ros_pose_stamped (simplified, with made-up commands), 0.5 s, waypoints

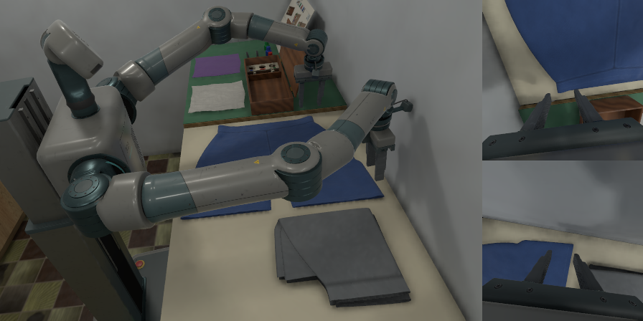R 809 -109 93, 11 -2 -99, -12 -99 1, 55. L 759 311 99, 2 17 -99, -99 14 1, 59. Base. Camera 332 -793 810, 9 76 -64, 98 -20 -10
right_pose: {position: {x: 0.8090, y: -0.1085, z: 0.0928}, orientation: {x: 0.997, y: -0.058, z: 0.057, w: 0.006}}
right_gripper: {position: 0.0550}
left_pose: {position: {x: 0.7591, y: 0.3108, z: 0.0987}, orientation: {x: -0.653, y: 0.752, z: 0.059, w: 0.063}}
left_gripper: {position: 0.0589}
base: {forward: 0.0000, left: 0.0000, turn_left: 0.000}

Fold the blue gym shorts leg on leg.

right_pose: {position: {x: 0.8243, y: -0.1106, z: 0.0661}, orientation: {x: 0.995, y: -0.066, z: 0.068, w: 0.006}}
right_gripper: {position: 0.0460}
left_pose: {position: {x: 0.7651, y: 0.3193, z: 0.0666}, orientation: {x: -0.653, y: 0.752, z: 0.058, w: 0.065}}
left_gripper: {position: 0.0499}
